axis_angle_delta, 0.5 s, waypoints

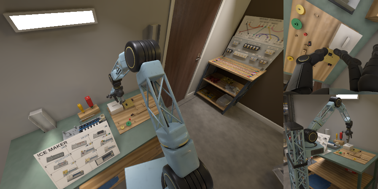R 758 225 165, 1 3 -100, 75 66 3, 16, tips 0 -21 176, 30 125 156, 0 19 178, -30 127 155. Base. Camera 20 184 928, 70 -17 -69, -24 -97 0

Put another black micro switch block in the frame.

position: 11.5 -12.2 -4.1; rotation: -0.07 0.04 -1.00 20.4; gripper: 1.6; thumb: 0.0 0.1 0.0; middle: 0.0 0.0 0.0; ring: 0.0 0.1 -0.1
base: 0.0 0.0 0.0
